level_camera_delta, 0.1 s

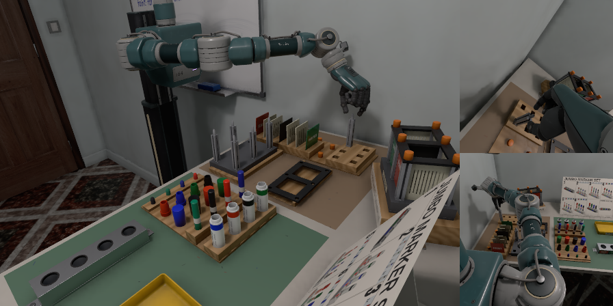R 351 345 887, 0 100 0, 73 1 -69, 15, tips 15 26 124, 15 68 126, 6 44 74, -10 40 66, -21 39 60. Base. Camera 490, -4 46 89, 100 8 0

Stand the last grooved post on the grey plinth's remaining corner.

R500526499499500499499t500500500i500500500m500499500r500500500l500500500 B500500500
